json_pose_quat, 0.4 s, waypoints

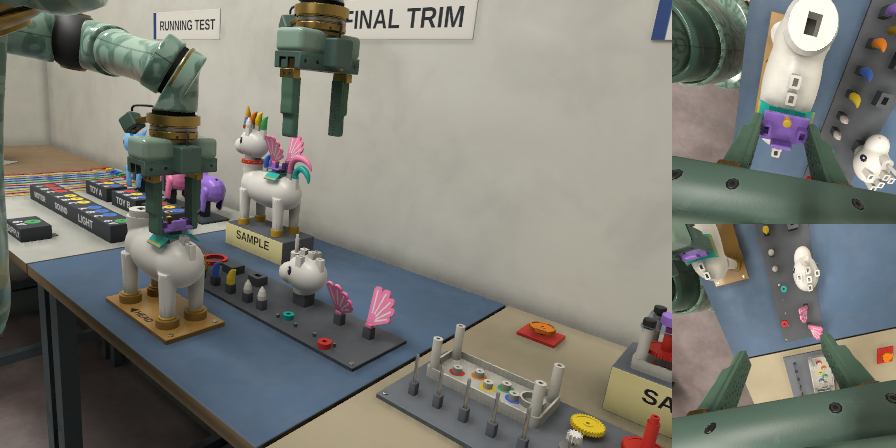R 481 -193 302, 0 0 -100, 100 -7 0, 76. L 367 -41 152, 0 0 -100, 100 -7 0, 45. Base. Camera -50 -652 355, 77 59 -25, 62 -78 8
{"right": {"position": [0.481, -0.193, 0.302], "rotation": [0.001, 0.730, 0.683, 0.001], "gripper": 0.076}, "left": {"position": [0.367, -0.041, 0.152], "rotation": [0.000, 0.731, 0.683, 0.000], "gripper": 0.045}, "base": [0.000, 0.000, 0.000]}

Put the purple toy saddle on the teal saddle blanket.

{"right": {"position": [0.481, -0.193, 0.303], "gripper": 0.077}, "left": {"position": [0.369, -0.042, 0.156], "rotation": [-0.001, 0.730, 0.683, 0.004], "gripper": 0.060}}
